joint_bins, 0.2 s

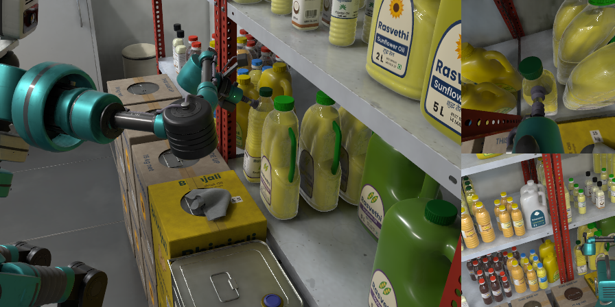R joints 91 96 -46 121 -138 78 74, 442 -473 901, 61 -61 -52, -71 -71 0, 0. Torso joints 280. Camera -640 -924 1442, 78 37 -51, 43 -90 0

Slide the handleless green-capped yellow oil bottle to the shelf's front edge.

127 131 127 137 128 131 134 0 128
